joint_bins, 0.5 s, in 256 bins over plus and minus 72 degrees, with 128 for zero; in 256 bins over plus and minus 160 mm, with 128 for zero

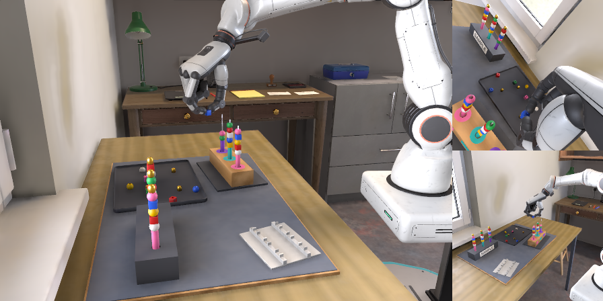R joints 15 12 92 17 67 -85, 657 -33 176, 0 0 -100, 79 61 0, 0, tips 25 51 154, 26 82 156, 9 64 89, -14 61 80, -31 60 72. Torso joints 329. Base. Camera 623 981 427, -2 -94 -33, -100 2 0

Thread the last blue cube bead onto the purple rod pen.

133 113 144 124 110 160 0 128 128 128 128 128 128 128 128 128 128 128 128 128 128 128 128 128 128 128
